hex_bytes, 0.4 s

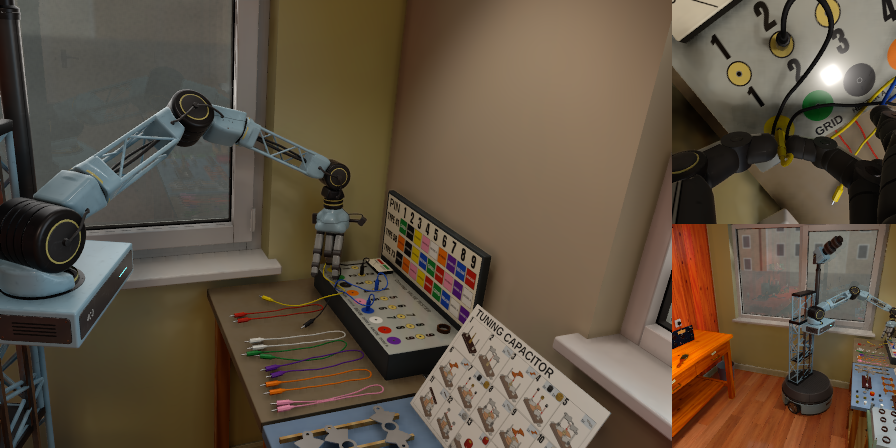R 50 761 1684, 7 100 -7, -24 -5 -97, 6, tips 0 -18 158, 30 95 176, 0 11 162, -30 106 171. Base. Camera 1631, 3 35 94, 100 -8 0

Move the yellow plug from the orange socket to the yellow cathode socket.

7F77F9874800800800FFF800800800800800800800800800800800800800800800
